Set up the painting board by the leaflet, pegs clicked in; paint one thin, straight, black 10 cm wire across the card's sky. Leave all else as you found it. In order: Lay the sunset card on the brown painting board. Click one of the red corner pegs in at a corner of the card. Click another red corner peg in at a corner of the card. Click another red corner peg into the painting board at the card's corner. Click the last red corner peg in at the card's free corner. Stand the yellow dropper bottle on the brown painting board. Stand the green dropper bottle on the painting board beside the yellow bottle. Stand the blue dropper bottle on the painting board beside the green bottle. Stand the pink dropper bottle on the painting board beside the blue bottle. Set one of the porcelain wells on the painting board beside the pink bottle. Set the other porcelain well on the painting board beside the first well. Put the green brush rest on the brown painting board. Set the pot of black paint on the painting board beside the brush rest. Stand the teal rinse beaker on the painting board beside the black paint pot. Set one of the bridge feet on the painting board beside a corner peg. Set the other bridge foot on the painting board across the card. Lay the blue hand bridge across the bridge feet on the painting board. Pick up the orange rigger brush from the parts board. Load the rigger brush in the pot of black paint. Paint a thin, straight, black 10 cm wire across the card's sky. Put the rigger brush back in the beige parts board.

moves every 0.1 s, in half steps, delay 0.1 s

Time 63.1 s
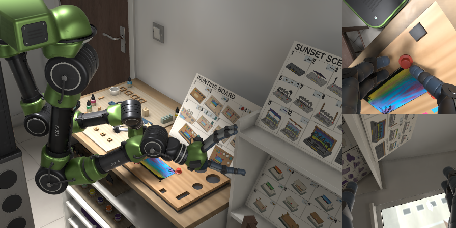C531 R546690516596476488476403503126t500425646i512574647m488574647e411724533 L467769618499600495517505598029t500524646i512478646m488478646e380725614

L495506486t500499500
L496510493
L497514497
L497514500
L497514500
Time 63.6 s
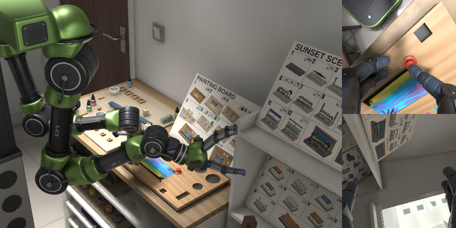C531 R546691516596476488476403503126t500425646i512574647m488574647e411724533 L467770616500600500517500599028t500523645i512478646m488478646e380725614

L497516500
hold
L496516498
Lt500501501
hold
L496516498497500503500
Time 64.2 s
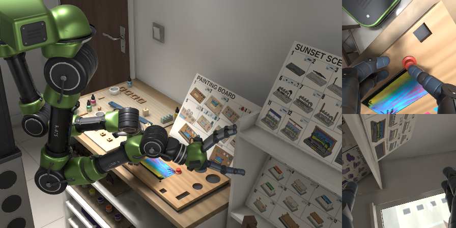C531 R546690516596476488476403503126t500425646i512574647m488574647e411724533 L467771616501600501516499599027t500522645i512478646m488478646e380725614

Lt500502502
hold
hold
L497508500t500502502
L497500500
L497490500t500502502
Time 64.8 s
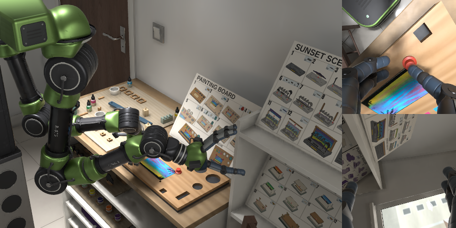C531 R546691516596476488476403503126t500425646i512574647m488574647e411724533 L467770616501600501516498599028t500523645i512478646m488478646e380725614

L497480500
L496466504497502500500t500502501
L490452510t500500499
L473452533497504500500t500499499
L456458558
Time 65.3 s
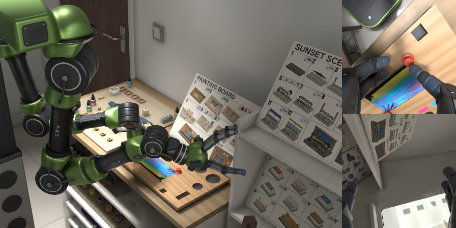C531 R546691516596476488476403503126t500425646i512574647m488574647e411724533 L466764618500600500517500598029t500524646i512478646m488478646e379725614

L439472587
L427484604497500500500
L420492613
L417498616496498501500
L416498618499496501500
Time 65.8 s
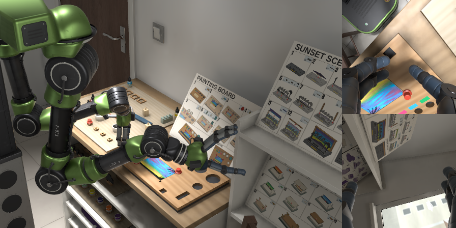C531 R546690516596476488476403503126t500425646i512574647m488574647e411724533 L453761637500600497518503598029t500524646i512478646m488478646e367726617

L417500616499492501500
L417500616499490501500
L417500616499490501500
L417500616499490501500
L417500616499490501500
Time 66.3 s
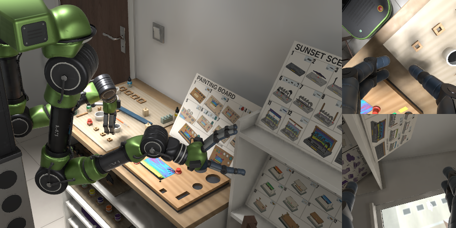C531 R546690516596476488476403503126t500425646i512574647m488574647e411724533 L437761660499600494512506599029t500524646i512478646m488478646e358726614

L417498616499490501500
L418498618497490500500
L418502618497490500500
L418506618499490501500
L423518611
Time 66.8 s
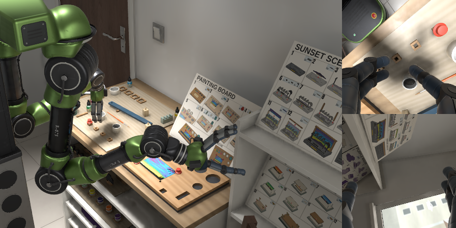C531 R546690516596476488476403503126t500425646i512574647m488574647e411724533 L421761684500600491506509599029t500524646i512478646m488478646e360726613

L429528600500496500500
L447538575500500500500
L464540550500504500500
L482532525
hold
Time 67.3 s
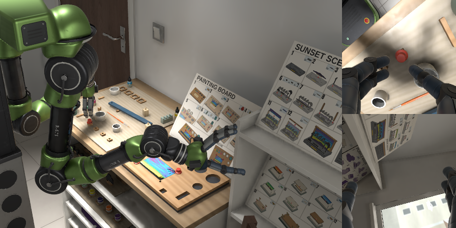C531 R546690516596476488476403503126t500425646i512574647m488574647e411724533 L411768698500600490505510599029t500524646i512478646m488478646e363726616

hold
hold
hold
L495516494
L493532490t500495499i500504500m500504500
L493540490t500494499i500505500
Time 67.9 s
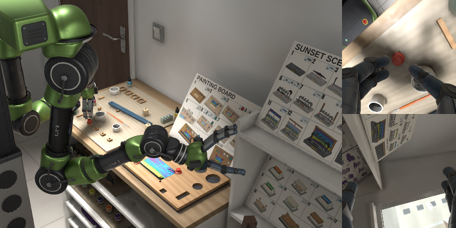C531 R546690516596476488476403503126t500425646i512574647m488574647e411724533 L411769699499600491506509599029t500524646i512478646m488478646e363726615

L496534493t500494500m500504500
L497520497t500495500i500505500m500504500
Lt500496500i500505500m500504500
Lt500495500i500505500m500504500
Lt500498500i500505500m500504500
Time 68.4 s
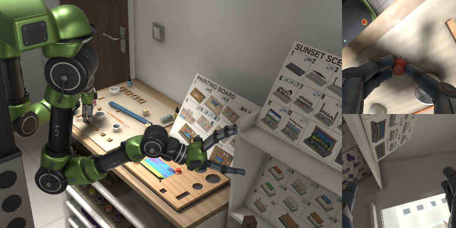C531 R546690516596476488476403503126t500425646i512574647m488574647e411724533 L410775698499600491506509599014t500516645i512485647m488484646e362726614

Lt500501500i500505500m500504500
Lt500501500i500501500m500504500
Lm500505500
Lt500497499i500502499m500501500
Lt500492497i500506498m500504498
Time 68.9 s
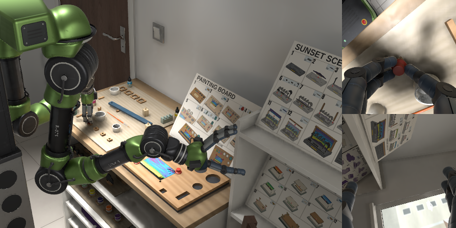C531 R546690516596476488476403503126t500425646i512574647m488574647e411724533 L410775698499600491506509599012t500517646i512488647m488488647e362726614

Lt500491497
L499492499t500490496i500508497m500506497
L499476499m500507497
L500452497i500509497
L500426497500502500500t500491497
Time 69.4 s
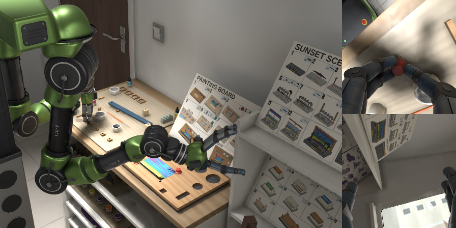C531 R546690516596476488476403503126t500425646i512574647m488574647e411724533 L410773698499600491506509599010t500514645i512488647m488487647e362726614

L506400492500504500500m500508497
L512380483499508501500
L522370468499512501500t500490496i500510496m500509496
L534370452499518501500t500489495i500511495m500510496
L547380436499524499500t500488495
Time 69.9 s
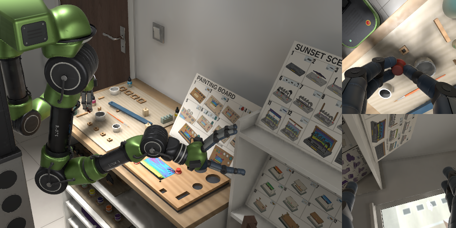C531 R546690516596476488476403503126t500425646i512574647m488574647e411724533 L413752695499600491510509599009t500514645i512488647m488487647e365726618

L556392423499530499500
L565406412499534499500t500489496
L572418402499540501500
L577432395499542501500
L581442391499546501500
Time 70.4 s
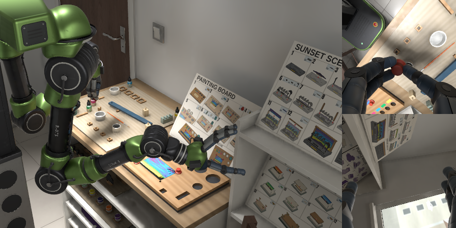C531 R546690516596476488476403503126t500425646i512574647m488574647e411724533 L425732679497600492531509595009t500513644i512488647m488487647e369726621

L583454387497546500500
L587460385497548500500
L587470382497548500500
L589474381499548499500
L589482381499546499500
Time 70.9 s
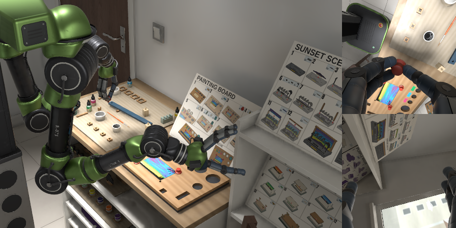C531 R546691516596476488476403503126t500425646i512574647m488574647e411724533 L441724657494600493559509580009t500513644i512488647m488487647e377725622

L589486381499544499500
L589490381497544500500
L590494380497542500500
L590496380499540499500
L590498380499538499500
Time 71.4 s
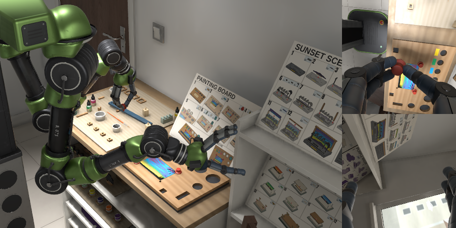C531 R546691516596476488476403503126t500425646i512574647m488574647e411724533 L459721634491600495580510559009t500513644i512488647m488487647e389723619

L590500380499536499500
L590500380499532499500
L589500381499530499500
L589500381497528497500
L584502385497526497500
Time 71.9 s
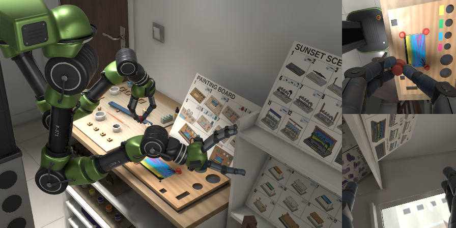C531 R546691516596476488476403503126t500425646i512574647m488574647e411724533 L477721611491600497592510539009t500513644i512488647m488487647e401718612

L580508392499524499500
L565516412499518499500
L544526439499512499500
L524526467
L508520485499504499500
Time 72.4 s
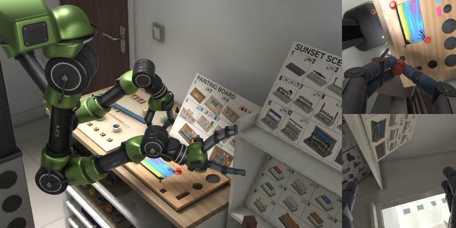C531 R546691516596476488476403503126t500425646i512574647m488574647e411724533 L491724593490600498596510526009t500513644i512488647m488487647e409714606

hold
hold
hold
hold
R497502500 L499502501
R497510500e500512500 L497510503e500512500
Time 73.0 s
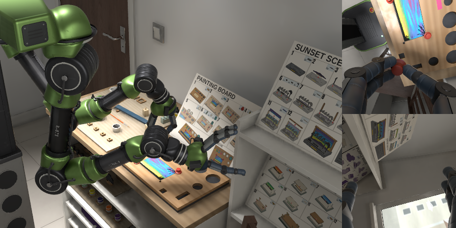C531 R546691516596476488476403503126t500425646i512574647m488574647e411724533 L492726591491600498596510525009t500513644i512488647m488487647e408714606

R496524501e500526500 L497524503e500526500
R496540501e500542500 L496540501e500542500
R497554500e497550500 L497554500e497552500
R497562500e496554501 L497562500e496556501
R497564500e496554501 L497564500e496558501
